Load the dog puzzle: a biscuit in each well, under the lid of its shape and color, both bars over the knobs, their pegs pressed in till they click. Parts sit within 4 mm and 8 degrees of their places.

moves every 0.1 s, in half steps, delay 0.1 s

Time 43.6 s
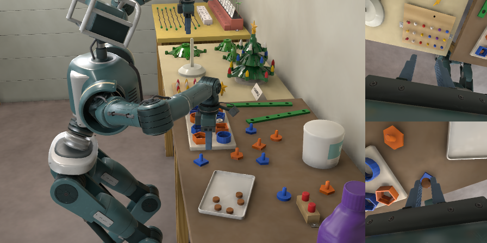C525 R519690607500600499490499400020e480630541 L505639775500600500508500400040e434608779

R490488609e561464576
R492490608e558468583
R490492609e553472587
R489494608e548476590
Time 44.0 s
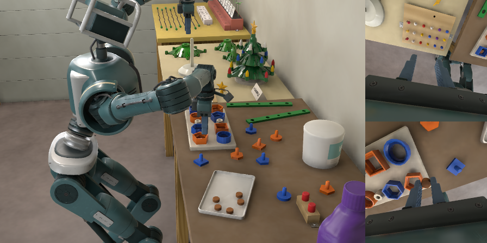C525 R517687630500600499490499400020e493622557 L505639775500600500508500400040e434608779

R489496608e544480595
R492498608e538484600
R490502609e531490601
R490504609e527496601
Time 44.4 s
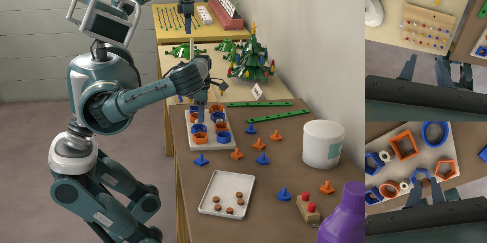C525 R515687653500600499490499400020e502618577 L505639775500600500508500400040e434608779

R491510607e522504601
R492516600e516508598
R493522581e510512578
R494526557e507514555
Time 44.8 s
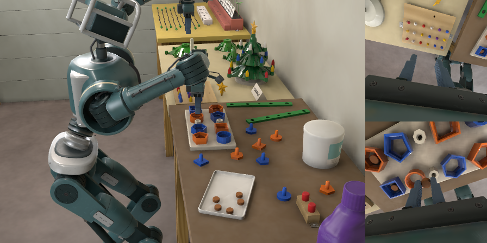C525 R512689674500600499490499400020e507618599 L505639775500600500508500400040e434608779

R497532529e507516530
R498534510e507516512
R501522502501498502500e504510503
R502510499
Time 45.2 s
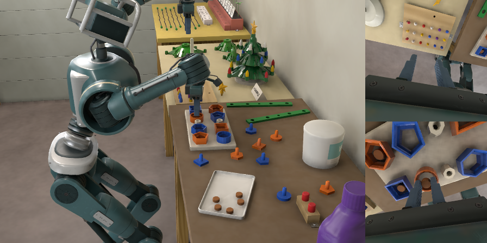C525 R512696680500600499490499400020e508621607 L505639775500600500508500400040e434608779

R502500499500500500500
hold
hold
R497500499
hold
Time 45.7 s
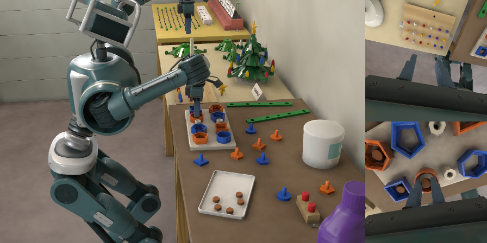C525 R512696680499600499491499400020e508622607 L505639775500600499508499400040e434608779

R497500499
R500500500500500500506
R500500500
hold
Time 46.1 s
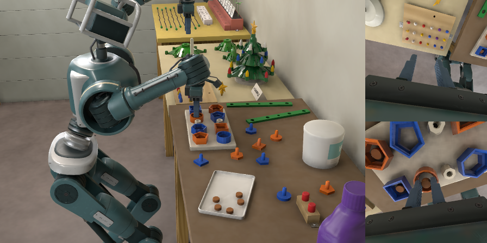C525 R511696680499600499491499400020e508622607 L505639775500600500508500400040e434608779

hold
hold
hold
R501486481500502500500
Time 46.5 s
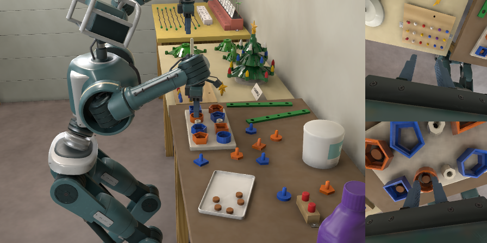C525 R511696680499600499491499400026e508622607 L505639775500600500508500400040e434608779

R503472460500504500504
R505466429502510499500
R506472406500514500500
R508480392500518500500e477484397
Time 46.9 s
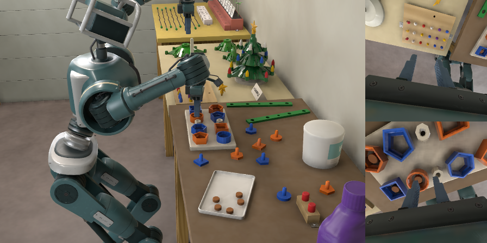C525 R512692672500600500488500401030e507619599 L505639775500600499508499400040e434608779

R509486389498518501500e470488396
R507490390498518501500
R507492390498516501500
R507494390500516500500
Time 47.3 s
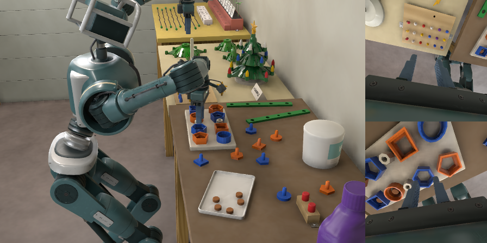C525 R514688649500600499475499403030e501617577 L505639775500600499508499400040e434608779

R509496389500518500500e448516403
R509498389498518501500e443518410
R510498391498518501500e440524417
R507502390498516501500e437532420
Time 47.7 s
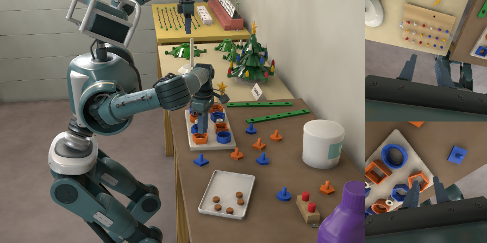C525 R516687626500600500463500407030e491621556 L505639775500600499508499400040e434608779

R509502389500516500500e433536425
R509504389500518500500
R510506391498518501500
R508506392498518501500
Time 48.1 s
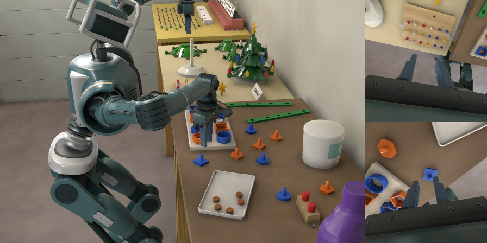C525 R518687603499600501452500412030e477629540 L505639775500600499508499400040e434608779

R509508389497516499500
R509510389497518499500
R509512389498518501500
R510516391500518500500
